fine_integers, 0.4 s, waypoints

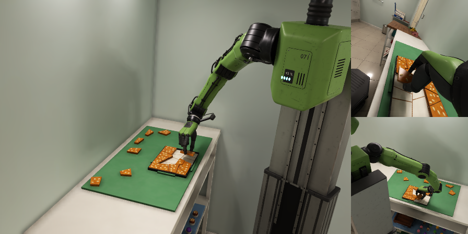R -5 -495 913, 17 21 -96, 96 16 21, 21, tips 15 21 124, 15 71 125, 6 43 68, -10 41 60. Base. Camera 1067 423 1618, -68 -64 -36, -71 70 7
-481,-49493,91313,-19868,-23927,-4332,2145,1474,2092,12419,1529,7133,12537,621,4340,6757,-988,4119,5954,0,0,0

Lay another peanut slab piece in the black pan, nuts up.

-570,-49574,88507,-20552,-24579,-3213,656,1550,2556,12325,1613,6771,12507,619,4341,6749,-989,4121,5946,2,-1,2
